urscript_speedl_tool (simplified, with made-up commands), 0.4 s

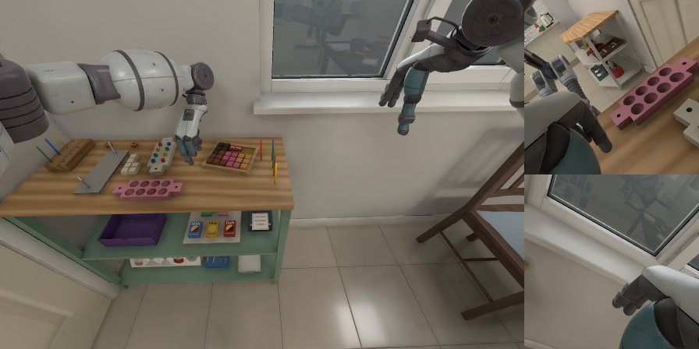R 335 239 465, 0 100 0, 17 0 99, 119, tips 21 -14 152, 30 130 154, 6 130 155. L -245 450 565, 0 100 0, 11 0 99, 39, tips 22 -17 153, 21 -98 155, 9 -54 93. Base. Camera 520, 0 70 71, 100 0 0

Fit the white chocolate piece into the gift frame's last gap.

right: speedl(in_tool([0.000, 0.000, 0.000, 0.00, 0.00, 0.00]), a=5)
right: rq_move(0)
right: set_thumb([0.000, 0.000, 0.000])
right: set_index([0.000, 0.000, 0.000])
right: set_middle([0.000, 0.000, 0.000])
left: speedl(in_tool([0.220, -0.039, 0.004, -0.01, 0.00, -0.19]), a=5)
left: rq_move(173)
left: set_thumb([-0.003, 0.000, 0.000])
left: set_index([0.000, 0.000, 0.000])
left: set_middle([0.000, 0.000, 0.000])
set_base([0.000, 0.000, 0.000])
